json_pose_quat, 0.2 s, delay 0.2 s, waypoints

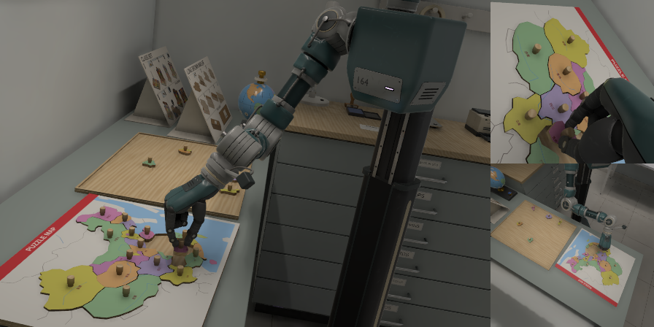R 567 -41 68, -2 0 -100, 94 -33 -2, 1, tips 15 36 124, 16 59 125, 6 44 64, -10 42 57, -22 41 52. Base. Camera 1080 677 564, -63 -70 -33, -76 63 14
{"arm": {"position": [0.567, -0.041, 0.068], "rotation": [0.005, -0.816, -0.578, 0.007], "gripper": 0.001, "thumb": [0.015, 0.036, 0.124], "index": [0.016, 0.059, 0.125], "middle": [0.006, 0.044, 0.064], "ring": [-0.010, 0.042, 0.057], "little": [-0.022, 0.041, 0.052]}, "base": [0.000, 0.000, 0.000]}

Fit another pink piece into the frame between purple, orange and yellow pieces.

{"arm": {"position": [0.567, -0.041, 0.049], "rotation": [0.005, -0.814, -0.581, 0.003], "gripper": 0.000, "thumb": [0.016, 0.043, 0.122], "index": [0.017, 0.053, 0.123], "little": [-0.021, 0.040, 0.052]}, "base": [0.001, 0.001, 0.000]}
